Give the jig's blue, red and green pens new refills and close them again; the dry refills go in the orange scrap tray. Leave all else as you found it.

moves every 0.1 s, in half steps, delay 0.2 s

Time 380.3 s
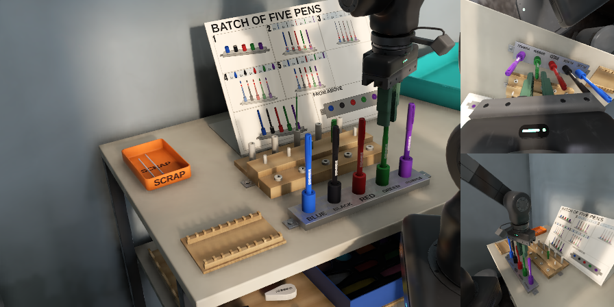C528 R557601459500600500434500425015e572473400

hold
hold
R500500497500494500497
R500500497500466500500
R500500500500436500500
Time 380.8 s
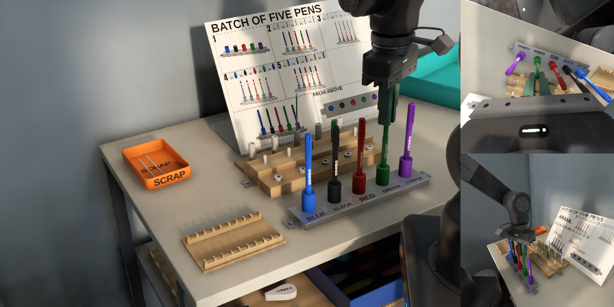C528 R557601459500600500435500424007e572473400

R500500500500412500500
R500500500500398500500
R499500499500392500500
R499498499500392500500
R500498500500392500500
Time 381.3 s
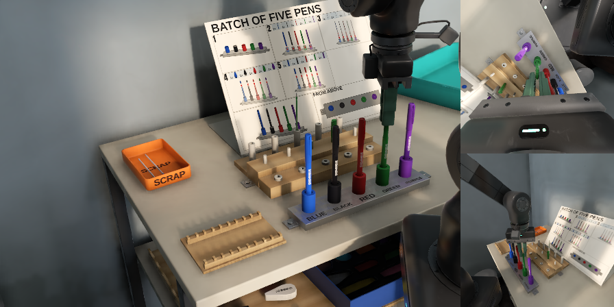C528 R558601459500600500503500400007e572473400

R500498500500392500500
R500498500500392500500
R500498500500390500500
R499498499500390500500
R499498499500392500500
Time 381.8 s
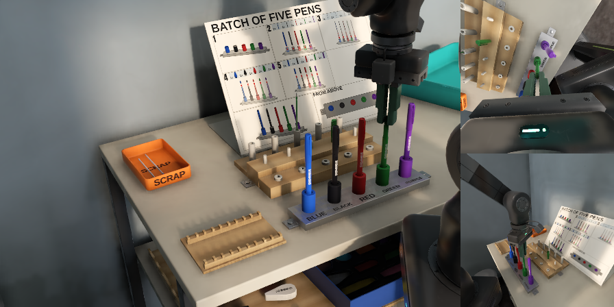C528 R557601459500600500588500452007e572473400

R499498499500392500500
R500498500500392500500
R500498500500392500500
R499498499500392500500
R500498497500392500500
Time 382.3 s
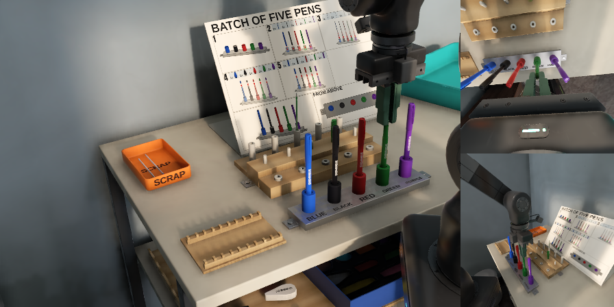C528 R557601460500600500586500551007e572473400

R500498497500392500500
R500498497500392500500
R499498499500392500500
R499498499500390500500
R500498500500390500500
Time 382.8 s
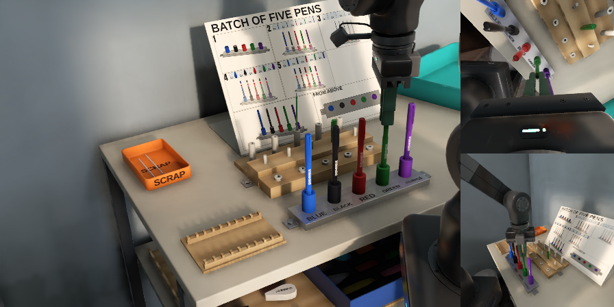C528 R557601459500600500500500600007e572473400

R501498499501392501500
R501498499501392501500
R500498497500392500500
R499500499500394500500
R500500500500404500500
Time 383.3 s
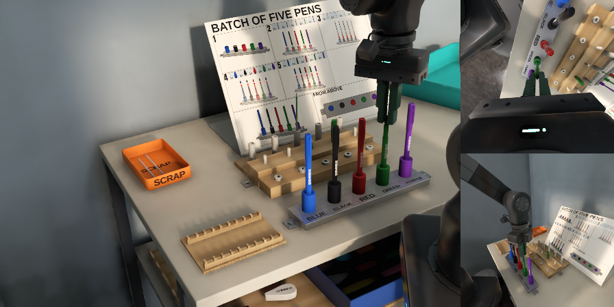C528 R558601459500600500414500550007e572473400

R501492499500422500500
R500452497500454500500
R499418499
R500438497
R500478500
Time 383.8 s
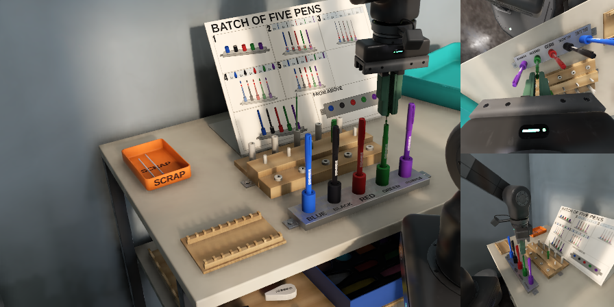C528 R557594459500600500401500484007e574473396

R499498501
R499502499500500500500
hold
hold
R497514520500520500500
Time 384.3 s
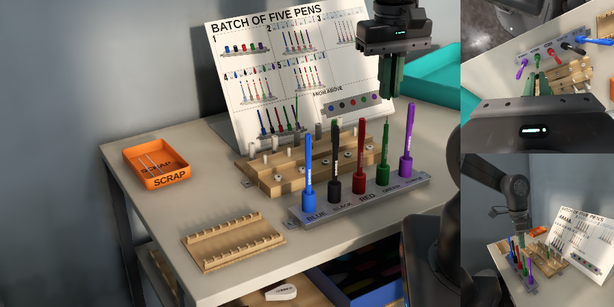C528 R558589459500600500401500484007e577473389

R492532541500540500500
R487546559500556500500
R484554567500568500500
R484560570501574499500
R487564568501576499500
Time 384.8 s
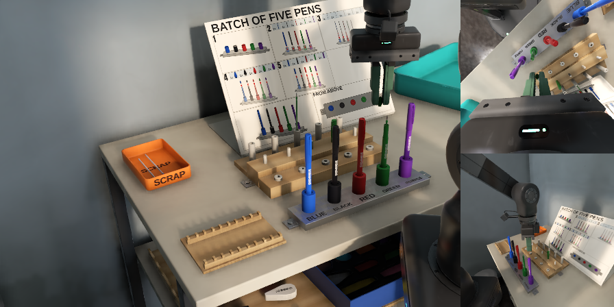C528 R556596469500600500402500518007e571473401

R489570558503578500500
R490578545503578500500
R494576525500570500500
R498568510500556500500
R500552503503532500500
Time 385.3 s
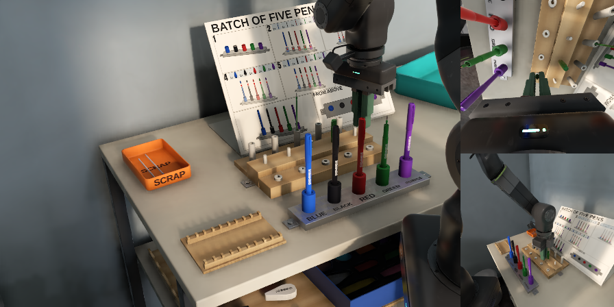C528 R552616485500600500439501579007e559481429

R499540499
R500524497
R501512499500500500500
hold
R500500497
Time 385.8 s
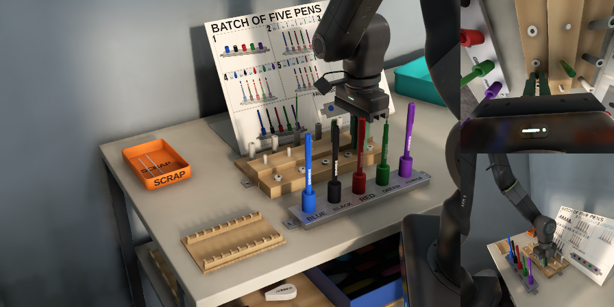C528 R552628486500600500456500590007e554488441

R500500497
hold
hold
R499500499500500500508
hold
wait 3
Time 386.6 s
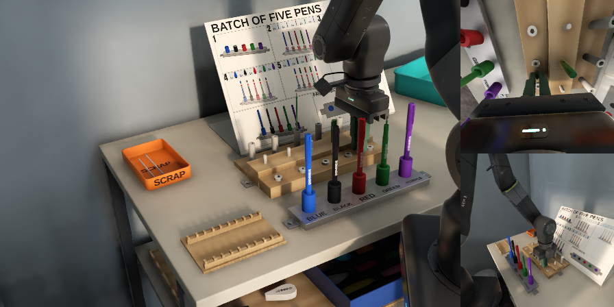C528 R552628486500600500456500590007e554489441

hold
R501488499
R501470499
R502448496500512500500
R502428490500534500500
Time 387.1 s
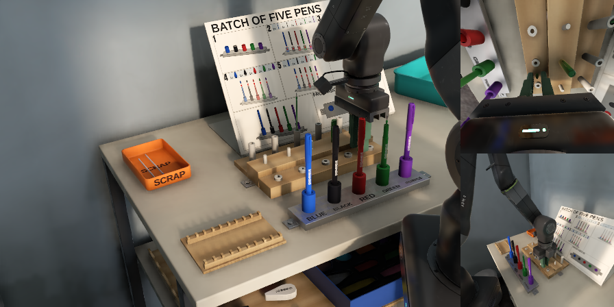C528 R552627486500600500456500590015e554488441

R503416480500554500500
R507412466500562500500
R511420451500566500500
R513432435500566500500
R513444427500562500500
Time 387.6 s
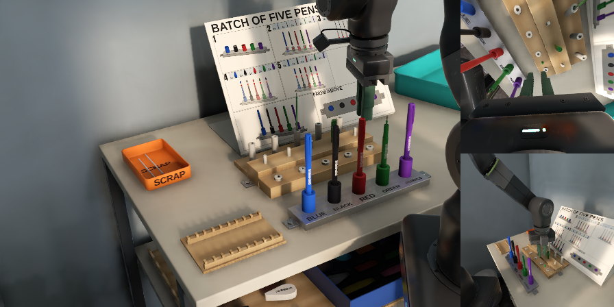C528 R553606480500600500497500600015e562479423

R515456423499556499500
R515478431497550500500
R511504451499544501500
R505524473500532500500
R500538489
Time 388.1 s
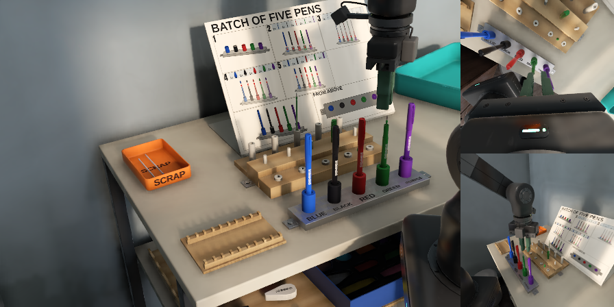C528 R557595462500600500549500587015e573473397

R499534496
R499516499
R500502500500500500500
hold
hold
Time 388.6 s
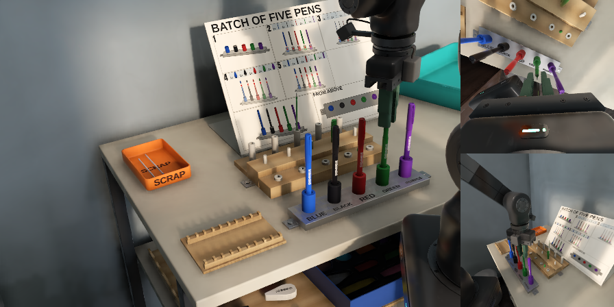C528 R558602459500600500558500582015e571473400

R500500497500500500485
hold
hold
hold
hold
hold
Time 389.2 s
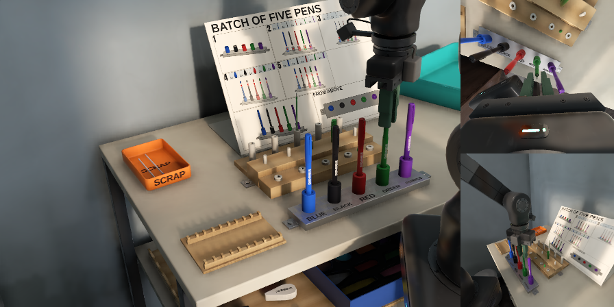C528 R558602459500600500558500581010e571473400

R500482500
R500454500
R499428499
R499412499
R499406499
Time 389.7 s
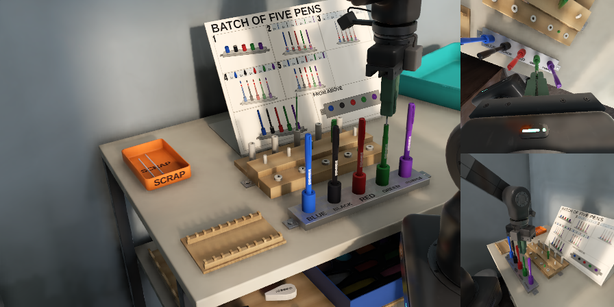C528 R558595459500600500558500581003e574473396

R499404499
R489410503501502501500
R471424511506508503500
R446450518507510504500
R419484525508510506500
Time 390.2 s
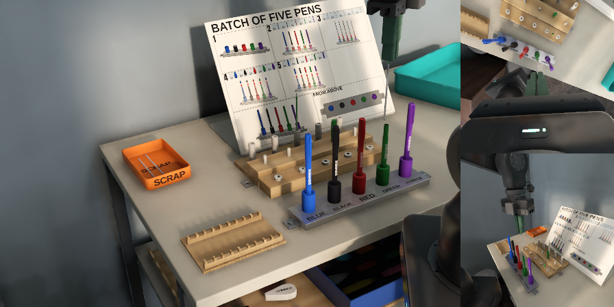C528 R556570460499600502559499581003e583473380

R404510530510510507500
R399518533510510507500
R400518531510510507500
R399518530510510507500
R400518531510510507500
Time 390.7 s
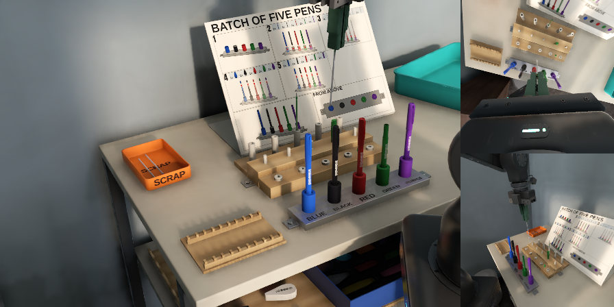C528 R533568467495599511567496574003e580473387

R400518531508510509500
R400518531508510509500
R400518531510510507500
R400518531511510509500
R402518530510508510500
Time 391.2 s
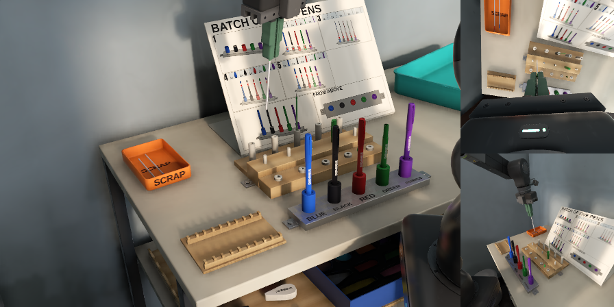C528 R505573476491598519575494566003e565474400

R402516530508508509500
R402516530508510509500
R402518530510510510500
R403518531510508510500
R406524532510508510500
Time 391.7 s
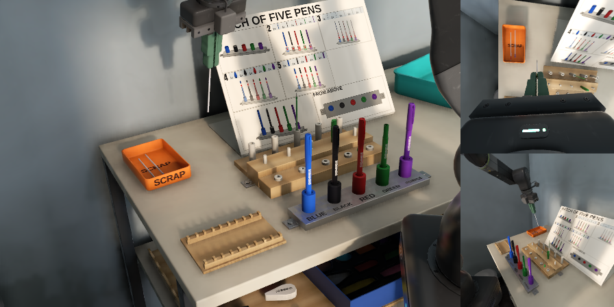C528 R478577484486595528581495559003e547479410

R412538529510510510500
R426556524508512512500
R446572518508510512500
R470570512510508510500
R487556504507506507500
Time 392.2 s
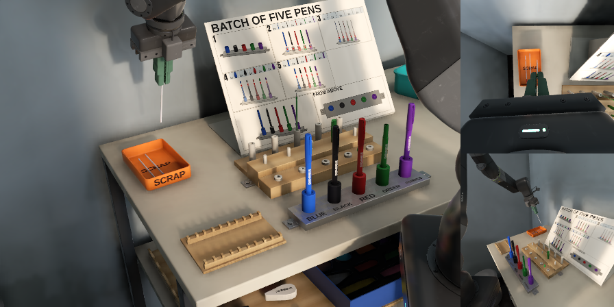C528 R454588492481591537586498550003e528489418

R497534500
R501516499501500501500
hold
hold
hold
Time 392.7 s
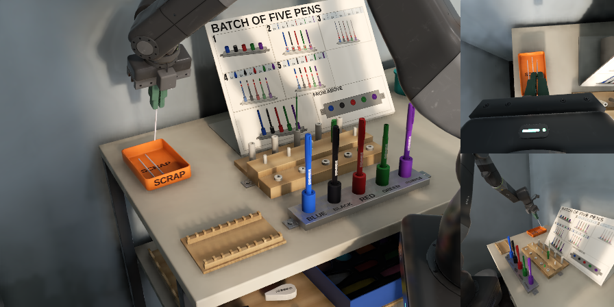C528 R451599493478589541588500547003e521494421

hold
hold
R504496499
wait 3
R490524518501500501508
R481546535501498501500
R485550531
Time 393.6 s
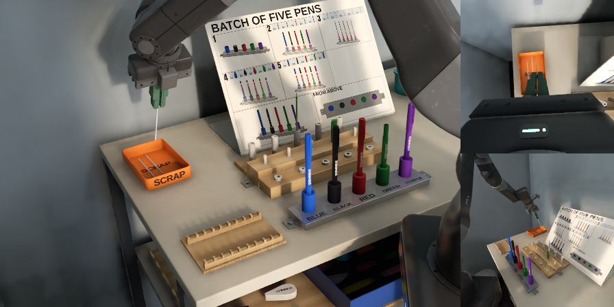C528 R451599493478589541588500547003e521494421

R495536513499500501500
R507528487496500498508
R516526471490500496500
R519530462487500493500
R522536462486500491500
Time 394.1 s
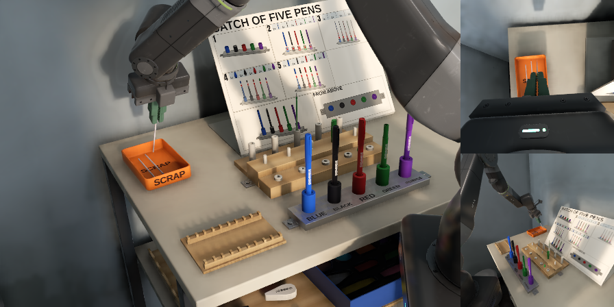C528 R448610498478589540588500548004e514501427

R519542465486500491500
R518544469485500493500
R515546475485500493500
R512544480487500493500
R509544483489500494500
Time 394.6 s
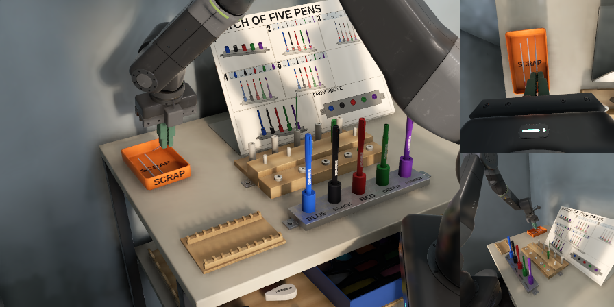C528 R453621489485595528588500548004e512503427

R507538487490500496500
R504522493494500497500
hold
hold
hold
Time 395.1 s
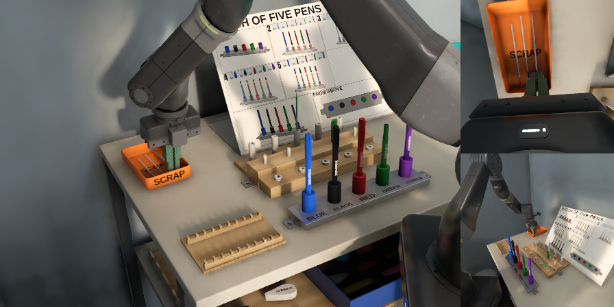C528 R455632485490598519588500548003e507508430

R501498499500500500511
hold
hold
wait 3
R501496499
R501484499
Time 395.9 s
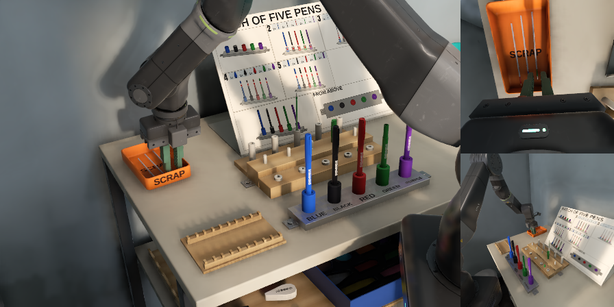C528 R455632485490598518588500548014e507508430

R503464500
R506434500497500500500
R513410499494500497500
R527400502493500496500
R541402508493500496500
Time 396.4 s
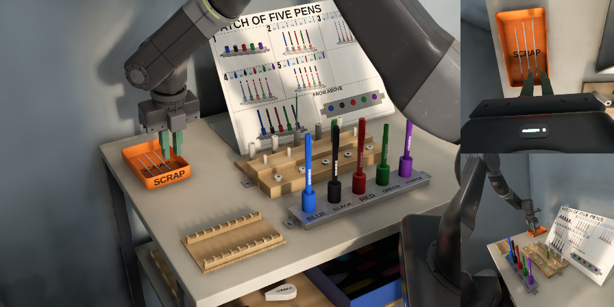C528 R456621485490598517588500548014e511504428

R561414511493500496500
R577430515493500496500
R591450518493500496500
R601466520493500496500
R606480521493500496500
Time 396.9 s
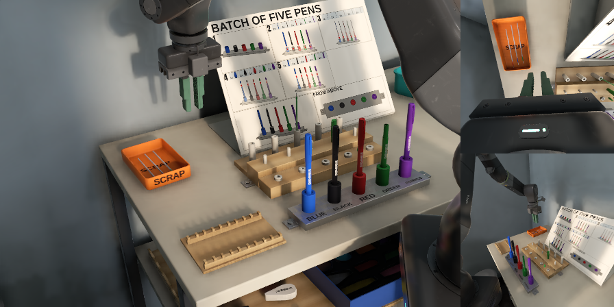C528 R472599489494599511588500548014e526492425

R606490521494500497500
R607496523494500497500
R607496523496500496500
R607496523496500496500
R601498520494500497500
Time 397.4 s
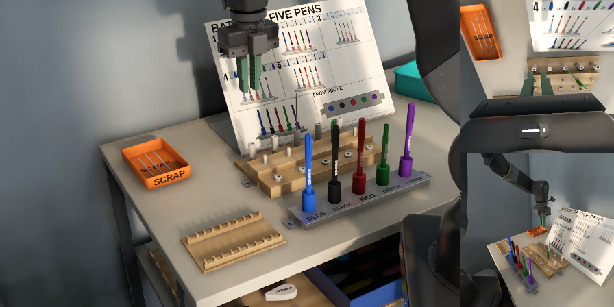C528 R501595495497600505588501548014e541485426

R580516515494500497500
R554534510496500496500
R525544503
R507542499
R500524497
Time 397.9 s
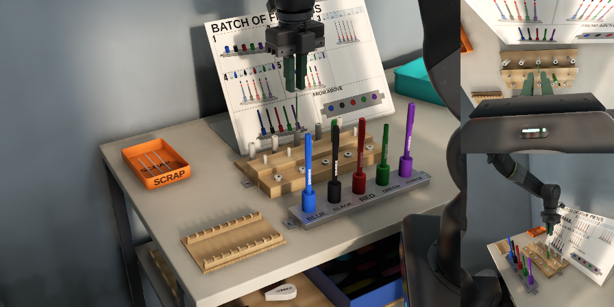C528 R522600500499600500588501548014e549485431

hold
R500498497
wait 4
R499498499
hold
hold
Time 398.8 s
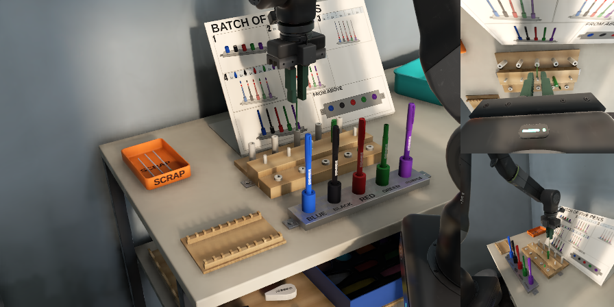C528 R522605500500600500588500548014e548486434

hold
R500500497500500500486
hold
R501498499
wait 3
R500488497
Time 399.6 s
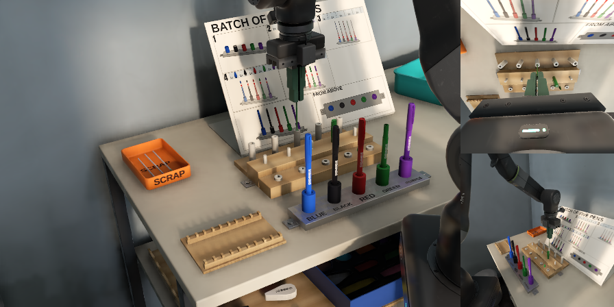C528 R522605500500600500588500548003e547486434

R500470497
R502452496
R503440497
R504426496
R507414490500502500500
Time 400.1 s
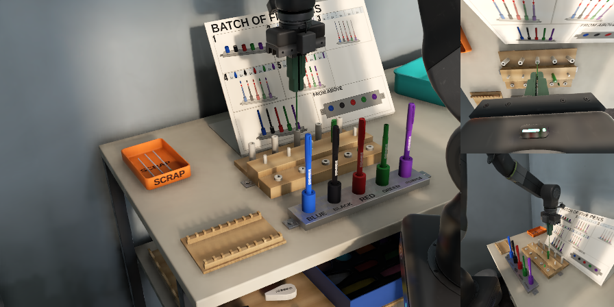C528 R522597500500600500588500548003e549485431

R519414476
R535424458499502499500
R550442442499502499500
R557462432500502500500
R563478427500502500500
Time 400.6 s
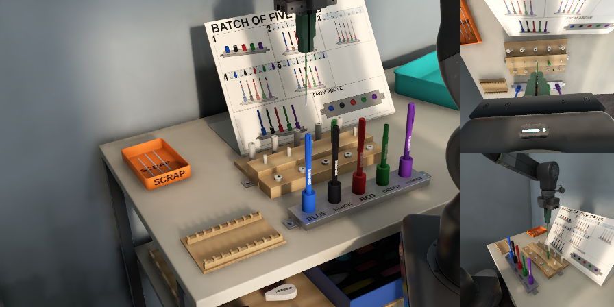C528 R528576493500600500588500547003e558478418

R564486425499502499500
R566488424499502499500
R566490424
R563490427500502500500
R558490431
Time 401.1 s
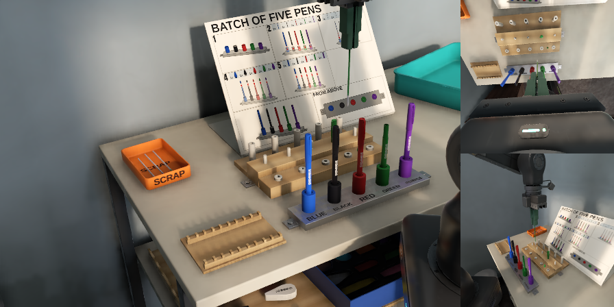C528 R545570473500600500589500545003e573473397

R544498445499502499500
R528512465
R513518485
hold
hold
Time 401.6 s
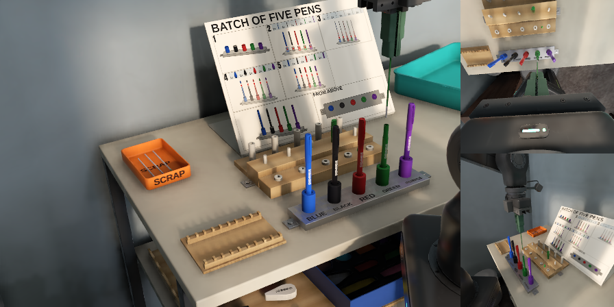C528 R558571459500600500590500544003e583473380

hold
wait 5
R497508500
R496512501
R499510501
R500512500
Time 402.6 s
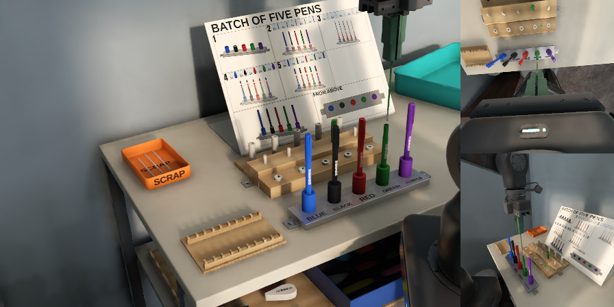C528 R557572459500600500590500544003e583473380

R500530497
R499550499
R500564500
R500570500
R500572500
